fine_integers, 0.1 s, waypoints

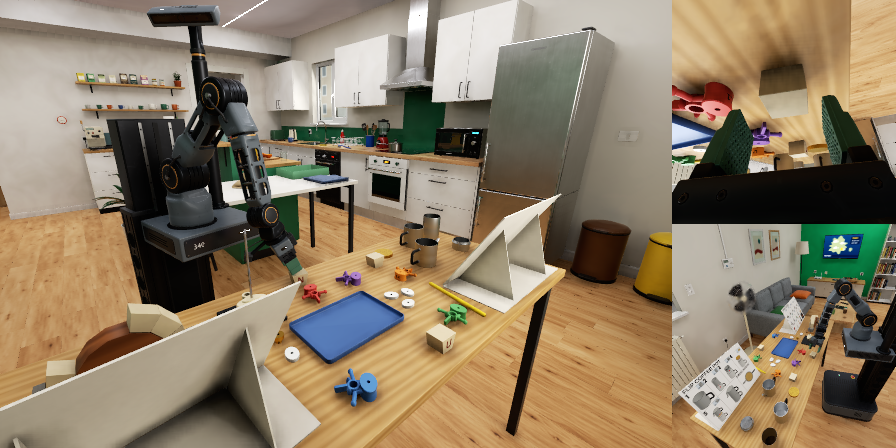R 411 125 852, 17 37 -91, -92 40 0, 66. Base. Camera 1089 -483 1286, -60 74 -32, 78 63 0
41056,12458,85222,-15229,23135,3197,6560,0,0,0

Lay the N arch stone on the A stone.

41223,12628,84903,-15132,23183,3189,6560,-79,0,8
